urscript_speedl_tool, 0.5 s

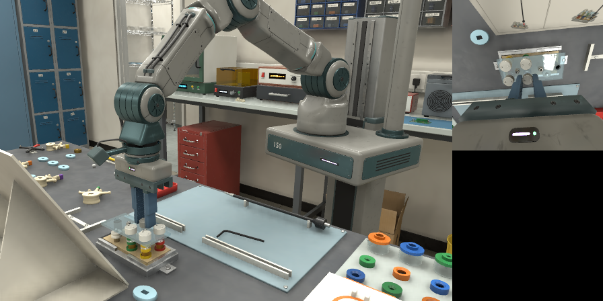R -151 318 644, 0 100 0, -78 0 62, 21. Camera 385, 0 27 96, 100 -2 0

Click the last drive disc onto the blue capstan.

speedl(in_tool([0.000, 0.000, 0.001, 0.00, 0.00, 0.00]), a=5)
rq_move(173)
